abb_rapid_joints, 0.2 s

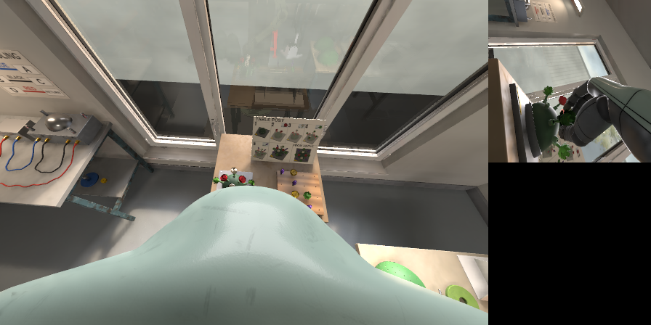R joints -94 -33 85 -100 -89 88, 335 90 82, 90 -23 -36, 42 60 68, 32, tips 19 29 148, 31 80 150, 8 79 149, -14 52 68. Torso joints 764. Base. Camera 96 4 943, 49 3 -87, 6 -100 0
MoveAbsJ [-93.5,-33.2,85.2,-99.6,-88.8,88.2], vmax, fine, tool0;
g_MoveTo 32.1;
Set_thumb [19.5,28.7,148.5];
Set_index [31.2,80.3,150.1];
Set_middle [7.8,79.4,149.4];
Set_ring [-13.5,52.0,67.6];
Set_torso [764.1];
Set_base [0.0,0.0,0.0];

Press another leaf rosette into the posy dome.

MoveAbsJ [-89.1,-33.0,84.7,-102.4,-85.4,89.3], vmax, fine, tool0;
g_MoveTo 17.4;
Set_thumb [23.3,61.8,138.1];
Set_index [28.9,61.8,144.5];
Set_middle [7.2,64.8,143.8];
Set_ring [-13.5,52.1,67.6];
